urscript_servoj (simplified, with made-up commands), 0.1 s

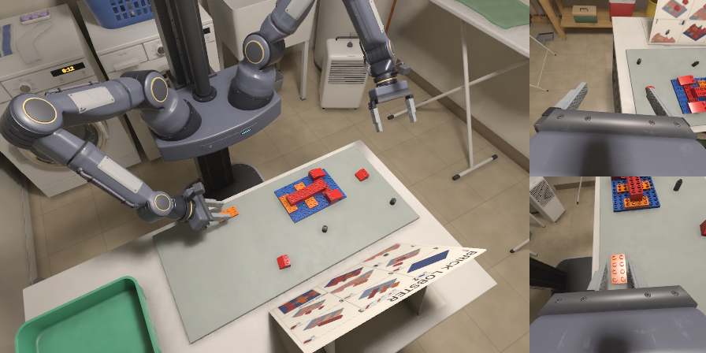R joints 44 49 31 112 6 33 65, 407 -140 896, 2 73 -68, 100 -3 0, 38. L joints 27 20 -26 113 84 39 46, 458 450 1003, 75 -13 -64, -18 -98 0, 110. Torso joints 578. Base. Camera 909 -254 1748, -52 27 -81, 49 87 -2
right: servoj([0.7702, 0.8485, 0.5368, 1.9555, 0.0987, 0.5690, 1.1419])
right: rq_move(166)
left: servoj([0.4709, 0.3552, -0.4452, 1.9686, 1.4709, 0.6722, 0.8011])
left: rq_move(0)
set_torso([0.578])
set_base([0.000, 0.000, 0.0000])

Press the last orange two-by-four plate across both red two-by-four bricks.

right: servoj([0.7530, 0.8915, 0.5219, 1.9500, 0.0929, 0.5291, 1.1364])
right: rq_move(145)
set_base([0.000, 0.000, -0.0001])
